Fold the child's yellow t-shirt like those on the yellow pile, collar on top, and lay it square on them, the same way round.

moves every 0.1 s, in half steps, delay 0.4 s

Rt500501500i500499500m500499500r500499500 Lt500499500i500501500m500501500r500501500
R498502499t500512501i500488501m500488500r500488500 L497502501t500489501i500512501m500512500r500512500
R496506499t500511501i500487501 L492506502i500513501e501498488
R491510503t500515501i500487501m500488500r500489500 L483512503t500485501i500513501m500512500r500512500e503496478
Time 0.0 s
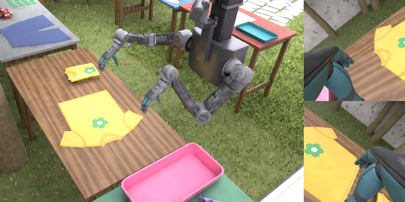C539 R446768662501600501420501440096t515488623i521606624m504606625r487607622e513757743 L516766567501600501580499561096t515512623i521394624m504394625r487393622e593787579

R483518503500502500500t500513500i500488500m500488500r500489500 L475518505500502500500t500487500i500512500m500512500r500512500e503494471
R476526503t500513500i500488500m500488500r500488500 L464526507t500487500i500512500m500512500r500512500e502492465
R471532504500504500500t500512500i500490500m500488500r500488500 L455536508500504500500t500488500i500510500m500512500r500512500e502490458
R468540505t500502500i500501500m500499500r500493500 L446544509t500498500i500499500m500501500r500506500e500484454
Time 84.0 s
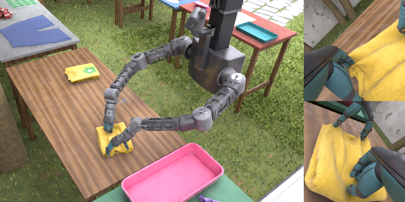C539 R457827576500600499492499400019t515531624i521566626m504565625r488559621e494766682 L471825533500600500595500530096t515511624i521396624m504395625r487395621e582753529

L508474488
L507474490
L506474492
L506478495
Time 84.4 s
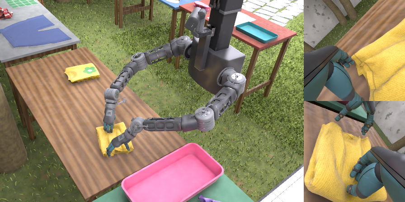C539 R457827576500600499492499400018t516531624i521565625m504564625r488559621e494766682 L473821528500600500595500530096t515510624i521396624m504395626r487395621e585750527

L504480498
L503484499
L502488501
L502494501
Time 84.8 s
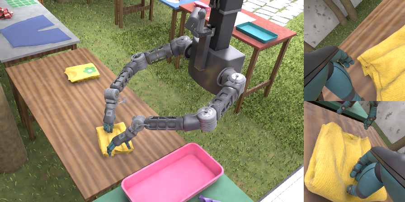C539 R457827576500600499492499400018t516531624i521565625m504564625r488559621e494766682 L474815526500600500595501530096t515510624i521396624m504395625r487395621e587748525

L502498501
hold
hold
hold
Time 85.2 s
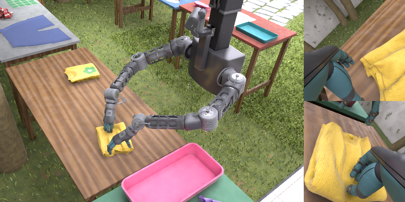C539 R457827576500600499491499400018t516531624i521565625m504564625r488559621e494766682 L474812525500600500595500530096t515510624i521396624m504395625r487395621e587746524

hold
hold
L503502502
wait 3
R501506506 L502500501
R501504506 L505496503500498500500
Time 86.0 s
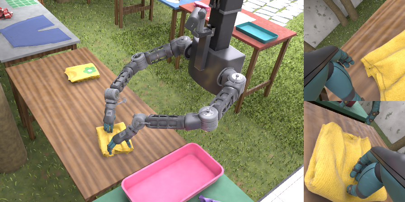C539 R457827576500600499491499400018t516531624i521565625m504564625r488559621e494766682 L475811525500600500595500530096t515510624i521396624m504395625r487395621e588746524

R501498506 L509492504
R502492504 L513486506
R501486503 L515482506501498503500
R500480500 L519474508499496504500
R500474500t499494500i500504500m500504500r500510500 L524470507498496503500e527478482
R500472500t499493500i500506500m500505500r500511500 L529466510498496503500
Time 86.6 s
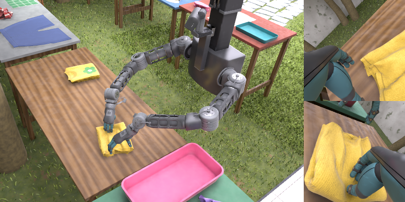C539 R457827576500600499491499400018t516531624i521565625m504564625r488559621e494765682 L476811526500600500595501531096t515510624i521396624m504395625r487395621e589745523

R500474500500506500500 L534466511499496504500
R500478500498512499500t500497500 L537466513499496504500
R503482499498522499500 L539466514499496504500
R499484502499532497500 L539466514499496504500
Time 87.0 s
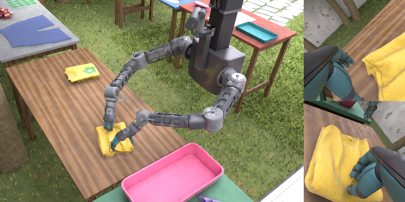C539 R458823577500600500491500400019t515531624i521564625m504565625r488560621e493764683 L479806527497600499594503533096t515510624i521396624m504395625r487395621e593743520

R499484502501538498500 L539468514498496503500
R499486502500538500500 L539470514498496503500
R499486502498538499500 L540472516498496503500
R498488503498538499500e497492505 L541474514499496502500e535484488
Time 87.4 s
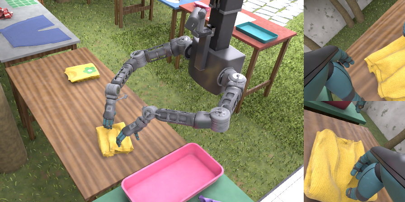C539 R458819577500600499483499401030t515525624i521570625m504569625r488570621e492762685 L487799529494600498593507536096t515510624i521396624m504395625r487395621e601740516

R498488503498538499500e496490502 L541474514499498502500e534482489
R498488503500538500500 L541474514499498502500
R499490504499538497500 L542474517501496503500
R499490504498538499500 L544476518501496503500
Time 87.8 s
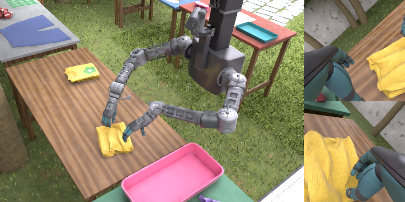C539 R457815577501600499457500410030t515525624i521570625m504569625r488570621e491760687 L495792532491600496592510538096t515510624i521396624m504395625r487395621e608738513

R497492505498538499500 L546476517499496502500
R497492505500538500500 L546478517499498502500
R497492505501538498500 L546478517498498503500
R497494505499538497500 L545480516498496503500
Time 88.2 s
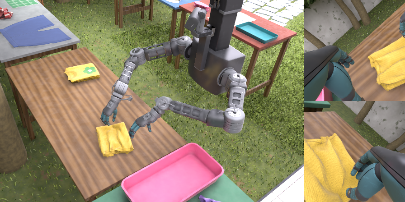C539 R457813578501600498435499424030t515525624i521570625m504569625r488570621e491759687 L503787535489599495591512540096t515510624i521396624m504395625r487395621e615735511

R495496507498536499500 L545482516
R497498508500534500500e501496484 L542484517499498502500e531490497
R497498508500528500500 L539486514499498502500
R497498505500524500500 L533490513
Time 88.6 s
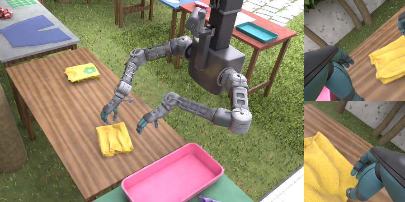C539 R456811579501600498417499445030t515525624i521570625m504569625r488570621e491760685 L513782539487599494590514542096t515510624i521396624m504395625r487395621e623734509

R495498504500520500500 L526492511500498500500
R499498502501516498500 L522494508
R499500502501510498500 L514496505
R500500500500506500500 L508498503500498500500
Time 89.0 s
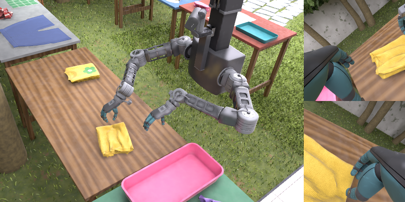C539 R455810580501600497406500466030t515525624i521570625m504569625r488570621e492759682 L521778542485599492588517544096t515510624i521396624m504395625r487395621e630733508

hold
L502500501
hold
hold
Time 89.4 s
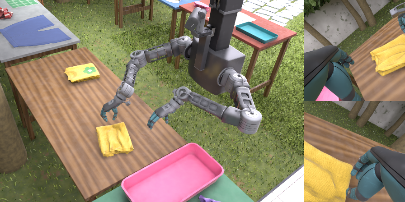C539 R455810581501600497403500477030t515525624i521570625m504569625r488570621e492760680 L526777543485599492588517545096t515510624i521396624m504395625r487395621e633732508

hold
hold
L498500499
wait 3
R498500503 L497500501500502500500
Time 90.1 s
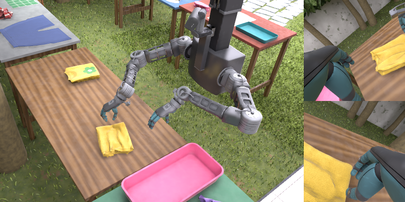C539 R455810581501600497402500479030t515525624i521570625m504569625r488570621e492760679 L526777543485599492587517545096t515510624i521396624m504395625r487395621e633732508

R497500508500502500500 L495500504 B500500503
R493500514500504500500 L490500508500502500500 B500500506
R492500519500504500500 L488500511500504500500 B500500509
R489500526500504500500 L484498513500506500500 B500500512
R486500534500506500500 L479498517500506500500 B500500515
R483502539500508500500 L474500521500506500500 B500500517
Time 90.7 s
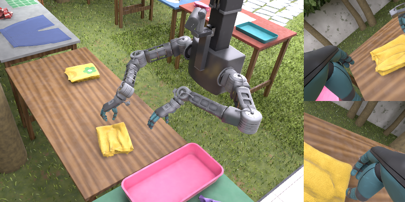C539 R455810581501600497402500479030t515525624i521570625m504569625r488570621e492760680 L526777543485599492588517545096t515510624i521396624m504395625r487395621e633732508

R483502542500508500500 L470500523500508500500 B500500519
R481500545500508500500e493494539 L469500525500508500500e467492502 B500500521
R480498550500510500500e492490540 L467500526499508502500 B500500523
R478498553500510500500 L466500528499510502500 B500500524
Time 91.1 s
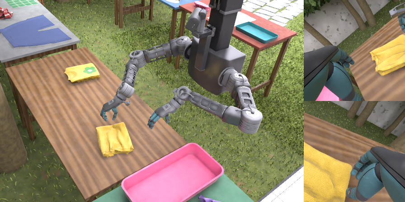C539 R455810581501600497402500479030t515525624i521570625m504569625r488570621e490760680 L526777543485599492588517545096t515510624i521396624m504395625r487395621e634732509

R478502553501510498500 L465500527500510500500 B500500524
R478502553500510500500 L466500528500510500500 B500500524
R478500553500510500500 L466500528500510500500 B500500524
R479498551500508500500 L466500528500510500500 B500500523
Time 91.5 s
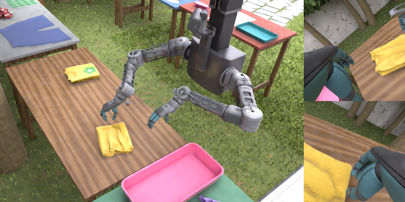C539 R455810581500600496402500479030t515525624i521570625m504569625r488570621e487759680 L526777544485598492588517545096t515510624i521396624m504395625r487395621e634731511

R480500547500508500500 L467500526502508501500 B500500522
R481500545500508500500 L470500523502508501500 B500500520
R484500540500508500500 L474500521500508500500 B500500518
R485500536500506500500 L476500520500508500500e476492503 B500500516
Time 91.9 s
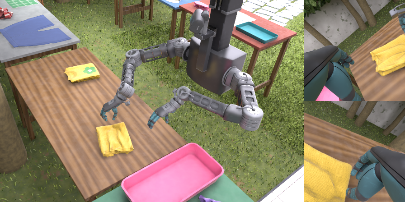C539 R455810582500600496402500480030t515525624i521570625m504569625r488570621e484759681 L526777543485598492588517545096t515510624i521396624m504395625r487395621e636731513

R488500528500506500500 L481500516 B500500514
R489500524 L485498511500504500500 B500500511
R494500515 L490500508 B500500508
R496500509500502500500 L493500507 B500500505
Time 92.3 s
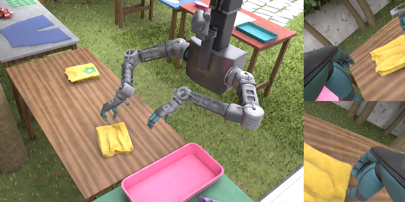C539 R455810582500600496402500480030t515525624i521570625m504569625r488570621e481759681 L526777543485598492588517545096t515510624i521396624m504395625r487395621e637732516

R498500503
hold
R500500500
hold
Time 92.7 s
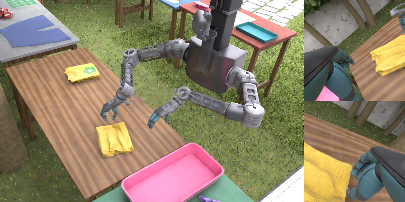C539 R455810582500600496402500479030t515525624i521570625m504569625r488570621e480758681 L526777543485599492588517545096t515510624i521396624m504395625r487395621e638731517

hold
R500500500500502500500t500498500i500502500m500503500r500502500
R500500500500504500500t500497500i500503500r500503500
R500500500498508499500
R499500502499514497500
R497500501498520496500
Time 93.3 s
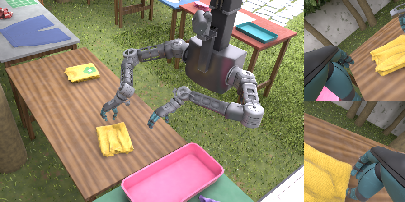C539 R455810582500600496402500479030t515525624i521570625m504569625r488570621e479758681 L526777544485599492588517545096t515510624i521396624m504395625r487395621e638731517

R497500501498524496500
R496502502496528495500
R498502503496532495500
R498504503496534495500
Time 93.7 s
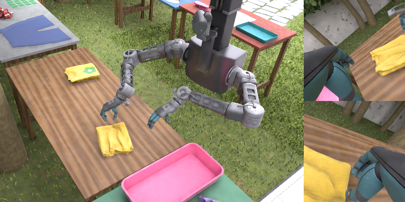C539 R455810582501600496401501487036t515522624i521573625m504572625r488573621e480759680 L526777544485599492588517545096t515510624i521396624m504395625r487395621e638731517

R499504502496536495500
R497504501497536493500
R496504502496538492500
R498506503495538494500e505504479
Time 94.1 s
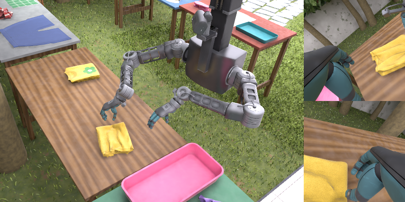C539 R454810582503600492400504508036t515522624i521573625m504572625r488573621e480760676 L526777544485599492588517545096t515510624i521396624m504395625r487395621e638731517

R499506502496538495500
R499506502496536495500
R497506501497536493500
R499508502497536493500
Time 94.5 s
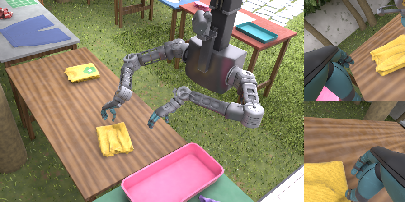C539 R454811582506599488406509533036t515522624i521573625m504572625r488573621e482762672 L526777544485599492588517545096t515510624i521396624m504395625r487395621e638731517

R499508502495538494500
R499508502495538494500
R499508502496536495500
R500510500496536495500
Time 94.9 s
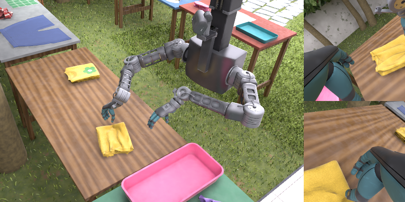C539 R453813582506599484419514556036t515522624i521573625m504572625r488573621e483764667 L526777544485599492588517545096t515510624i521396624m504395625r487395621e638731517

R500510500496536495500e507504486
R502514501495534497500e506504487
R502516501494532498500
R502518501496528499500
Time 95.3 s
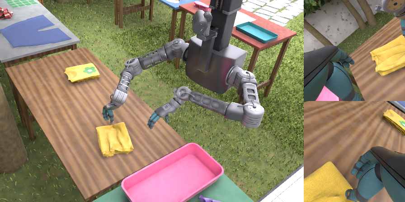C539 R453814583505598479437519575036t515522624i521573625m504572625r488573621e485766663 L526777544485599492588517545096t515510624i521396624m504395625r487395621e638731517

R502518501496524499500
R500514500496520499500
R500510500497516501500
R500508500498510499500
